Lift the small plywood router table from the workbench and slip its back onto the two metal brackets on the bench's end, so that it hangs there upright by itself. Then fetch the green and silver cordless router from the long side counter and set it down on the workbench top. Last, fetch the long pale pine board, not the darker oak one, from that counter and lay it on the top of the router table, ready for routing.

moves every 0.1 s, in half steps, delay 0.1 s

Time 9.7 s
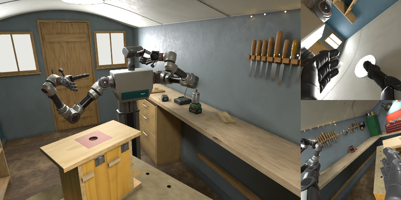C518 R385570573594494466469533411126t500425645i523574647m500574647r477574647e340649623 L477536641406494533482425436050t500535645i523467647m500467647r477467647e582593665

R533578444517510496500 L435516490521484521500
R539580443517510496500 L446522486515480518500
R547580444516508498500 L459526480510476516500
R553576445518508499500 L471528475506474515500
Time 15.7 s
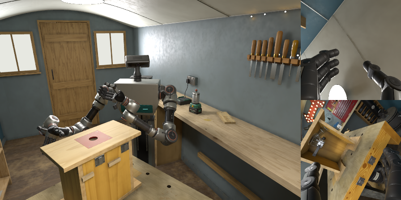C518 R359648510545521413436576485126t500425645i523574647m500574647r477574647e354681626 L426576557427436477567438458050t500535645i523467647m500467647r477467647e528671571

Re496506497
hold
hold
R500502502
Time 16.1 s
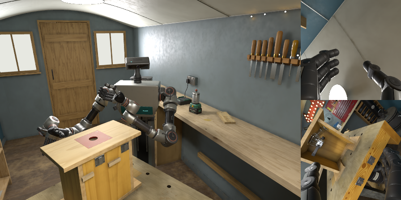C518 R359648510545521413436575485126t500425645i523574647m500574647r477574647e353683625 L426577557427436477567438458050t500535645i523467647m500467647r477467647e528672569

R500500498t500502500i500498500m500498500r500498500 L501504496500498498500
R510492489501500492500t500508500i500492500m500492500r500492500 L508516489501488490500
R523482481502502486500t500512500i500488500m500488500r500488500 L517532480501476482500
R537472471504502484500t500511500i500489500m500489500r500489500 L526554472501470478500
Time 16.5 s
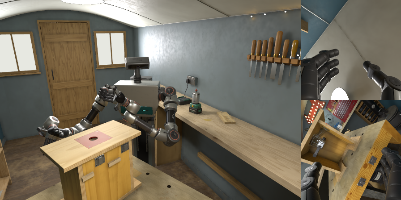C518 R360647508546520413439578486121t500429646i523568647m500568647r477568647e353683625 L426579555425440472566435462050t500535645i523467647m500467647r477467647e532670567

R542466466504502484500t500509499i500489499m500489499r500489499 L529570468504470476500
R544462462503502482500t500507499i500489499m500489499r500489499 L530578464504470476500
R548460461503502482500t500506500i500489500m500489500r500489500e527488452 L531582458504470476500
R551456457502500484500t500506500i500488500m500488500r500488500e530484446 L535582453504472476500
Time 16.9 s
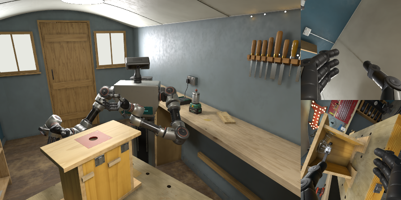C518 R369640501547516413449586489096t500440645i523554646m500554646r477554646e356681617 L433595548424454454561425475050t500535645i523467647m500467647r477467647e547664564

R553454453502500484500t500507500i500487500m500487500r500487500 L542578448504472476500
R553454453505502482500t500509500i500488500m500488500r500488500 L547572442504470476500
R551456455505502482500t500510500i500488500m500488500r500488500 L550562439504470476500
R547456454502502484500t500510499i500495500m500495500r500495500 L554548435502470476500
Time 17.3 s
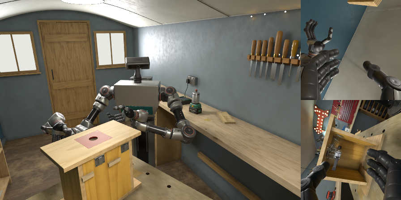C518 R381629491548513413461592492075t500447645i523540647m500540647r477540647e363677605 L443612535429468437551415486050t500535645i523467647m500467647r477467647e559663567

R545456454502502484500t500510500i500495500m500495500r500495500 L557536430504470476500
R545460454503502482500t500510500i500497500m500497500r500497500e539476453 L560520424504470476500
R539462455503502482500t500510500e539476455 L562506422504470476500
R535464457504502484500t500502500i500498500m500498500r500498500e534474461 L562492422504470476500
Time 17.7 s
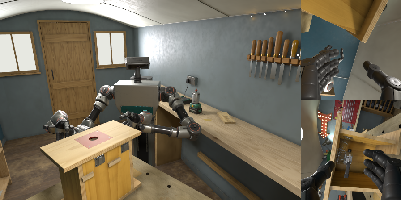C518 R391620480549508413473596494059t500458645i523534647m500534647r477534647e370671594 L456619519441481422537407495050t500535645i523467647m500467647r477467647e569657567

R532468460504504484500t500509498i500494499m500494499r500494499 L562482420504470476500
R530472462502502484500t500504500i500499500m500499500r500499500 L560474422503470478500
R528476462502502484500t500506499i500497500m500497500r500497500 L558468424503470478500
R526478463503502482500t500501500i500502500m500502500r500502500 L551466427504470476500
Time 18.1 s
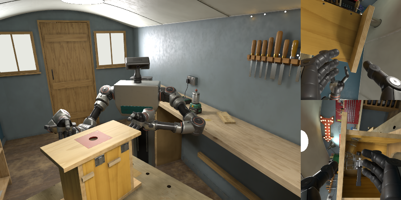C518 R398613471549505413484599497049t500465644i523531646m500531646r477531646e377665586 L470615502457491410522402499050t500535645i523467647m500467647r477467647e574646564

R523480465503502482500i500502500m500502500r500502500 L545466432502468476500
R521482465505502482500 L535474441502468476500
R521486469504502484500 L526484449503472478500
R513494482 L514494472502482488500
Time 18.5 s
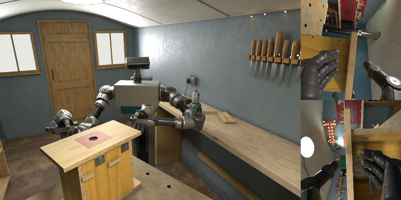C518 R403609464548501412498600500049t500465644i523533646m500533646r477533646e382660581 L479609487478499402503400501050t500535645i523467647m500467647r477467647e572635559

R503496492500502498500 L505498491
R500500500
R500500502
L498500502
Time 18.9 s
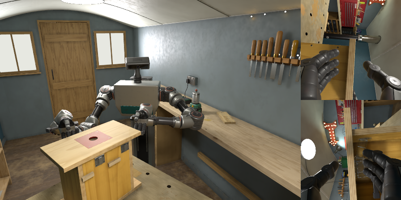C518 R404608462547500412500600500050t500465644i523533646m500533646r477533646e384658579 L481608485483500401500400500050t500535645i523467647m500467647r477467647e570633557

hold
R509500479t500504500i500495500m500495500r500495500 L495500481t500495500i500505500m500505500r500505500
R529500442 L487500450
R540500423 L486502433t500495500i500505500m500505500r500505500
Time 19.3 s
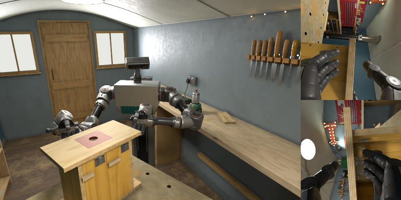C518 R406608459547500412500600500047t500467644i523531646m500531646r477531646e385657578 L480608482483500401500400500047t500534645i523469647m500469647r477469647e569633557

R537502427t500504500i500496500m500496500r500496500 L489502438t500498500i500501500m500501500r500501500
R528500446t500509500i500492500m500492500r500492500 L493500452t500493498i500503499m500503499r500503499
R519498464t500511500i500489500m500489500r500489500 L495498469t500498500i500502500m500502500r500502500
R511498479t500511500i500489500m500489500r500489500 L496498483t500493500i500508500m500508500r500508500
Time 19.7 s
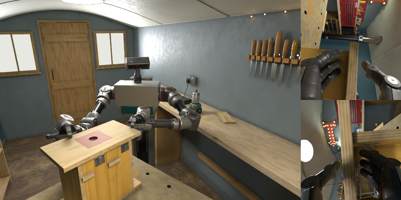C518 R413608445548500412500600500034t500473644i523524646m500524646r477524646e391645571 L478608469483500401500400500038t500529644i523473646m500473646r477473646e564632555

Rt500511500i500489500m500489500r500489500 Lt500489500i500511500m500511500r500511500
Rt500506500i500495500m500495500r500495500 Lt500489500i500512500m500512500r500512500
Rt500504500i500496500m500496500r500496500 Lt500489500i500507500m500507500r500507500
Rt500503499i500498499m500498499r500498499 Lt500495498i500503499m500503499r500503499
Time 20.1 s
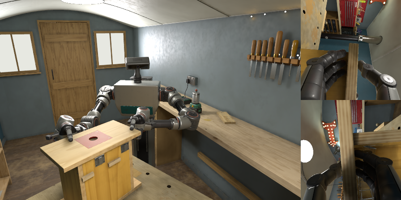C518 R414608443547500412500600500016t500481645i523515647m500515647r477515647e393642570 L477608468483500401500400500019t500520645i523483647m500483647r477483647e563632554

Rt500512495i500493497m500494497r500494497 Lt500489495i500505498m500505498r500505498
Rt500520491i500489496m500489496r500489496 Lt500481490i500509496m500509496r500509496
Rt500522489i500488495m500488495r500488495 Lt500480490
Lt500479491i500510497m500510497r500510497
Rr500489496 Lt500480491
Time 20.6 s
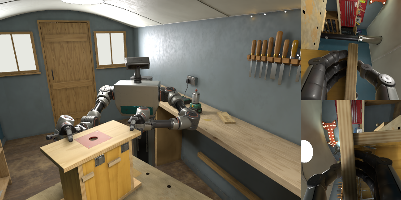C518 R414608443547501412500600500012t500483644i523513646m500513646r477513646e393641570 L477608468483500401500400500013t500517644i523486645m500486645r477486646e563632554

Rt500521490
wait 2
R502496500485500494500 L500498502487500494500e508502503
R502490500470500487500 L500494500472500488500
R500486500464500484500 L500488500466500487500
R500478502466500485500 L500482502466500487500i500512495m500510496r500508497
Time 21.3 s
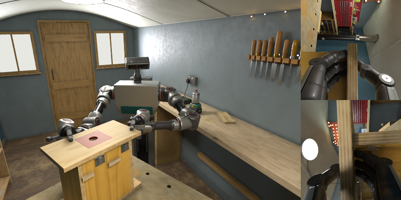C518 R414608443547490412504599491013t500484644i523514646m500514646r477514646e397644571 L477608468483491402496401509013t500517644i523485646m500486646r477487646e563632555

R497464508472502488500 L497468508471502490500
R491450517479502493500 L491456517479502493500i500517494
R470442538486502496500e502506502 L470452538
R445448556 L447458557492500497500
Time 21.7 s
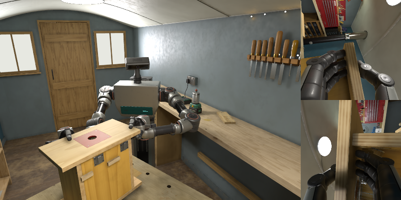C518 R413605442546471416511596473014t500484644i523517646m500516646r477515646e403645570 L476604467482475405489404527014t500516644i523482646m500485646r477487646e563633555

R427460568 L425468568
R416472572 L417482570
R414480576 L414490574
R418484577e457542528 L418492575e430502492
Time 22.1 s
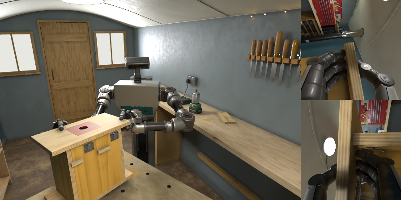C518 R399600454545470416512595472014t500485644i523517646m500516646r477516646e395653575 L462599479482473405488405529014t500516644i523482646m500485646r477488645e553633552

R420482577e461536529 L420492577496502497500e430498494
R420482575e459530528 L420492575t500481491r500506498e426500497
R418482575 L418492573e421498498
R416486574 L416492572
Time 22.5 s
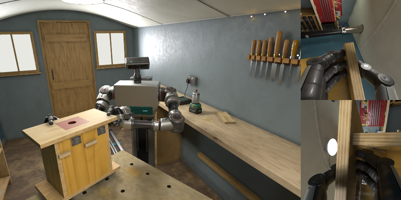C518 R381600468545470416511595472014t500485644i523517646m500516646r477516646e385662581 L444599494481474405488405529014t500516644i523482646m500485646r477488645e536634550

R416484576 L418492575
R420484575494500499500 L420492575
R420484575 L420492573
R420486573e461510531 L420492573496502497500
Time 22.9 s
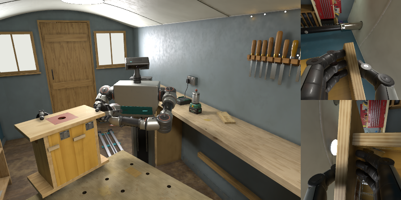C518 R362600483545470416512595472014t500485644i523517646m500516646r477516646e373666589 L425599508481474405488405529014t500517644i523482646m500485646r477488646e517634552

R418486573e463508529 L418494573
R423492571e463508531 L423500571
R438520562e477520535 L438526562496502497500
R456550548e497532534 L456556548
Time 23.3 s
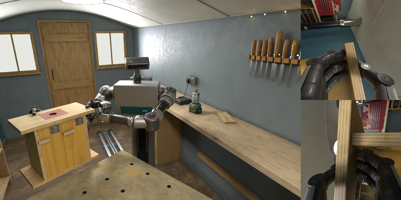C518 R344600498545469416512595472014t500485644i523517646m500516646r477516646e363668596 L407600523481474405488405529014t500517644i523481646m500485646r477488646e498634558

R482578524e520540529 L482582524
R501590506e533542525 L499594508
R508598499e537540522 L508600501
R508596501e536536517 L508600501
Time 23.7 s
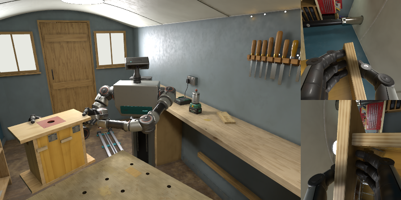C518 R337617504545469416512595472014t500484644i523517646m500516646r477516646e364676603 L401617529481473406489405529014t500517645i523481646m500485646r477488645e493642563

R508594503e534530515 L506598503
R506594503e530524515 L505598505
R508596499e527520512 L508600503
R510594498e523516509 L510600500497500495500
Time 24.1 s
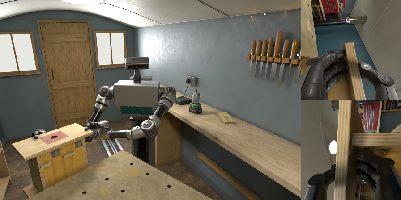C518 R338641503545469416512595471014t500485644i523517646m500516646r477516646e370683607 L401640528480473406488405530014t500517644i523481646m500485646r477488646e495653567

R513592496e519512505 L510596498
R513586496e516506500 L510592498i500519493r500505498
R512572498e510500498 L512578500
R510554498e507496495 L510560500
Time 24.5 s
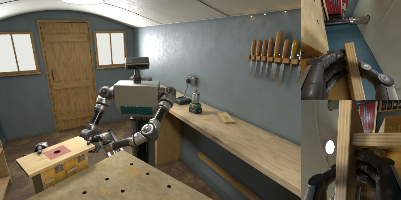C518 R339664502545469416512595471014t500485644i523517646m500516646r477516646e374686609 L403663527480473406488405530014t500517644i523481646m500485646r477488646e496662572

R510538500e503496494 L510542500
R510524500e503496494 L508530501
R508506499e503496494 L506512503
hold
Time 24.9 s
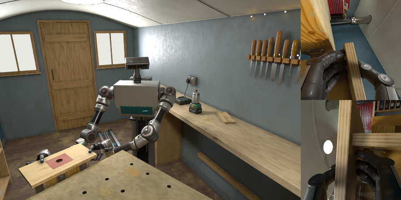C518 R341676501545469416512595471014t500485644i523517646m500516646r477516646e374686609 L404675526480473406488405530014t500517645i523481646m500485646r477488645e496667576

R503486505 L503492505
hold
R503488505
hold
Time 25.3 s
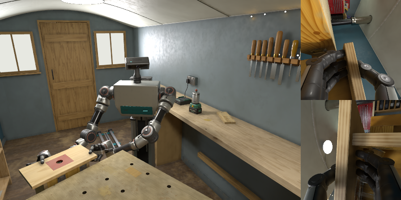C518 R341676501545469416512595471014t500485644i523517646m500516646r477516646e374685608 L404676526480473406488405530014t500517645i523481646m500485646r477488645e496667576

L505490505
L507488507
L507488509
hold
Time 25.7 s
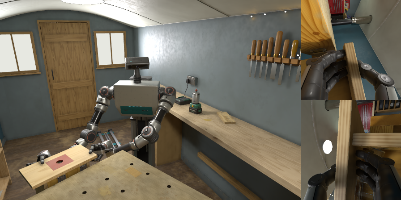C518 R341677501545469416512595471014t500485644i523517646m500516646r477516646e374685608 L404676526480473406488405529014t500517645i523481646m500485646r477488646e496667576

hold
hold
R504488501494502499500 L508494503
R506488501 L510494501
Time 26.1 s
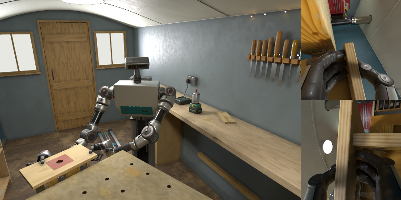C518 R341677501545469416512595471014t500485644i523517646m500516646r477516646e374686608 L404676526480473406487405529014t500517645i523481646m500485646r477488646e496667576

R508488499 L512494500496502499500
R508488499496502499500 L512496498
R508490499 L514496498496502497500
R508490499 L514496498
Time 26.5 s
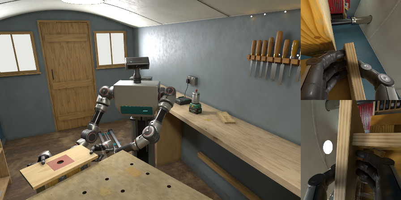C518 R343677500544468416512595471014t500485644i523517646m500516646r477516646e376686608 L406676525480473406488405530014t500517645i523481646m500485646r477488646e498667575

R508490499496502499500 L512496498
R506490499 L512498500496502497500
R506494499 L510500500
R506496499 L510502501
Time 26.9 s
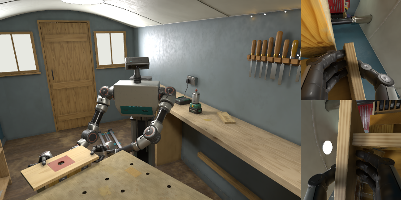C518 R344678499544469416512595471014t500485644i523517646m500516646r477516646e377686608 L408677523478473406488405530014t500517645i523481646m500485646r477488646e500667574

R504496501 L508502503
R504498503 L508504503
R504498501 L508506503
R502498500496502501500 L508506503
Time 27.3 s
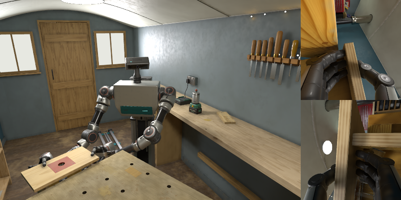C518 R344680499543468416512595471014t500485644i523517646m500516646r477516646e377686608 L408679523478473406488405530014t500517645i523482646m500485646r477488646e500668574

R502500500 L506504501
R502500500 L506504501
R504500501 L508506503
R504500503 L508506503
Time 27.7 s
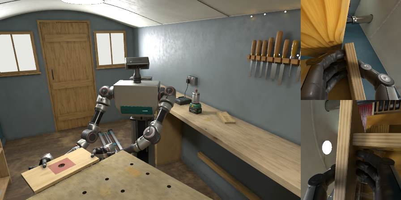C518 R344682499543468416511595470014t500485644i523517646m500516646r477515646e376686607 L408681523478473406488405530014t500517645i523482646m500485646r477488645e499669575

R502500502 L508504503
R502500502 L506504503
R502502502 L506506503
R502504502 L506508503
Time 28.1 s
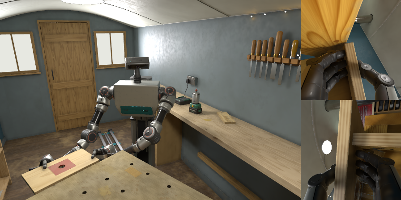C518 R344684499543468416511595470014t500484644i523517646m500516646r477515646e376685607 L408683523478473406488405530014t500517645i523482646m500485646r477488645e499669576

R502506502 L506510503496500497500
R500508502 L506510503
R500506502 L504508503r500504499
R500504502
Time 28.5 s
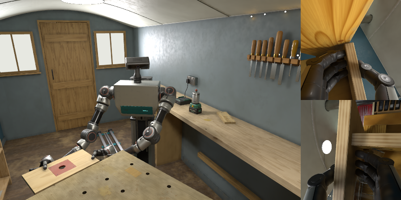C518 R344685499543468416511595469014t500484644i523516646m500515646r477514646e375685607 L408685523478472407489406531014t500517645i523482646m500485646r477489645e498670577

L504502503
hold
R499500504t500519491i500487497m500488497r500489497 L503500505500498500500t500482492i500516495r500503499
Rt500509497i500494499m500495499r500495499 Lt500492497i500508498m500505499r500501500
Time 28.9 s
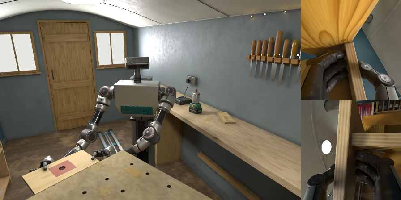C518 R344686499543468416511595470014t500484644i523516646m500515646r477514646e375685607 L408686523478472406489405531014t500517645i523482646m500485646r477488646e498671578

R499498504t500500499i500500499m500501500r500501500 L505498505t500501500i500499500m500499500r500499500
R491496523t500499500i500501500 L509498520
R477496547t500498500i500501500m500501500r500501500 L514498543t500502500i500499500m500499500r500499500
R465498574500500500500t500497500i500500499m500500499r500500499 L516496567t500502500i500499500m500499500r500498500e514510500
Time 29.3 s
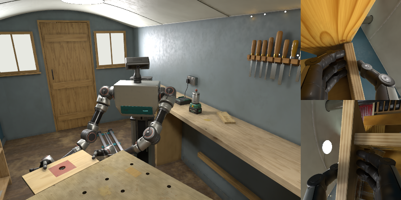C518 R343686502543467416511594469019t500483645i523520647m500519647r477518647e375685608 L409685526479472406489405530018t500519645i523479646m500483646r477487646e498671578

R456496591t500496500i500501499m500502499r500502499 L516494581t500504500i500497500m500497500r500496500
R458494589509500495500t500490500i500507499m500508499r500509499e497532560 L518490571497502491500t500510500i500491500m500490500r500487500
R467496572522502491500t500493500i500505499m500505499r500506499 L521486552497502479500t500507500i500494500m500494500r500490500e535514497
R474496555530504490500t500494500i500505500m500505500r500505500 L521480534497502469500t500504500i500495500m500495500r500493500e540508490
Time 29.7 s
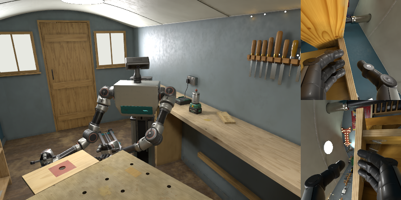C518 R334685520542471414513596474029t500477645i523524647m500524646r477523646e374692620 L412684541476473407484406531029t500524645i523475646m500478647r477479646e502673578

R473494545532504489500t500492500i500507500m500507500r500507500 L521476523495504465500t500507500i500493500m500493500r500492500
R474494537534504487500t500487500i500512500m500511500r500511500 L520468517495504465500t500511499i500488500m500488500r500488500
R475494529534504487500t500483500i500516500m500516500r500516500 L521462511495502467500t500516499i500483500m500484500r500484500
R479492521534504489500t500481500i500518500m500518500r500518500 L521458509493502467500t500519500i500481500m500482500r500482500
